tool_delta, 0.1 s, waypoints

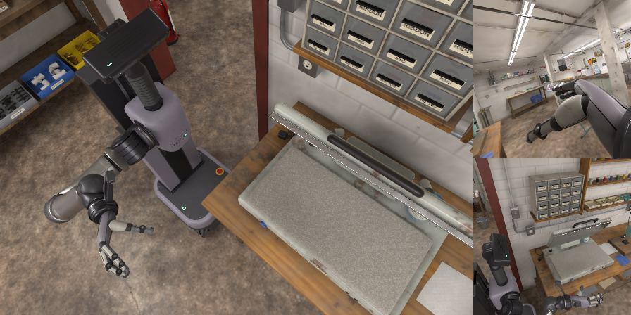R -274 626 116, 90 23 -36, -27 -35 -90, 81, tips 13 -10 103, 18 89 104, 3 90 105, -11 90 102. Camera 1049, -8 88 46, 100 9 0

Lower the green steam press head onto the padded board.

R512505497500500500500
